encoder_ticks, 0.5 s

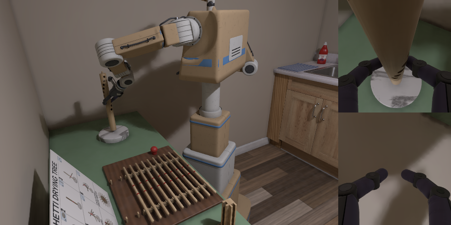R joints -34 13 -5 140 1 -42 -75, 358 -257 283, 89 11 -44, -7 99 11, 19, tips 0 -18 146, 0 17 146. L joints 78 49 -113 108 -21 -52 -148, 506 294 225, 73 1 -69, 1 -100 0, 28, tips 0 22 145, 0 -23 146. Torso joints 682. Base. Camera -462 1095 654, 52 -76 -39, -84 -55 -5
1666,2193,1987,3645,2058,1574,1197,19,0,-18,146,0,17,146,2930,2603,763,3272,1810,1458,368,28,0,22,145,0,-23,146,682,0,0,2048

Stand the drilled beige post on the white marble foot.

1669,2193,1987,3644,2058,1572,1197,19,0,-18,146,0,17,147,2927,2600,763,3263,1817,1463,362,14,0,-2,135,0,13,128,682,0,0,2048
